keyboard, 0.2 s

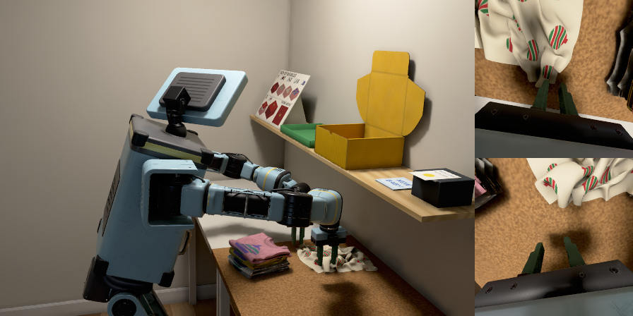R 322 750 1447, 0 100 -1, 97 0 25, 40. L 256 798 1713, 0 100 0, -97 0 -24, 21. Base. Camera 1636, 0 25 97, 100 -1 0

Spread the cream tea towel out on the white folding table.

L> r9 w1 z16
